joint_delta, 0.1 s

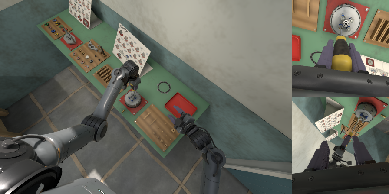R joints -1 6 -12 101 -52 -34 -33, 467 6 1133, 45 72 -54, -79 4 -61, 52. L joints 19 3 13 73 -30 -93 7, 527 318 1035, -2 0 -100, 17 99 0, 31. Torso joints 728. Base. Head 31 67. Camera 210 30 1837, 34 20 -92, 52 -86 0

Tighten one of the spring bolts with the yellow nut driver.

L519513514469325509378469 B500500500 E499500
